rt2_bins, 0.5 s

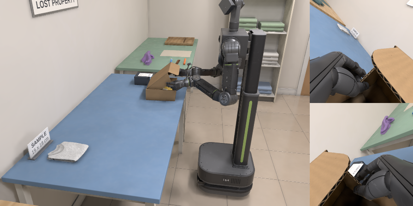R 487 -117 132, 90 42 -14, 42 -91 -5, 0, tips 12 34 105, 20 47 105, 2 46 104, -9 36 47, -18 35 43. L 475 121 132, 94 -32 -14, -32 -95 5, 3, tips 12 -35 104, 19 -49 106, 5 -51 103, -9 -36 47, -18 -35 43. Base. Camera 227 1909 821, 17 -89 -42, -98 -19 -1

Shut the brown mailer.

0 128 128 128 128 128 128 247 125 112 134 130 138 132 126 138 133 128 128 128 128 128 128 128 128 128 128 128 128 255 128 128 128 128 128 128 128 128 128 128 128 128 128 128 128 128 128 128
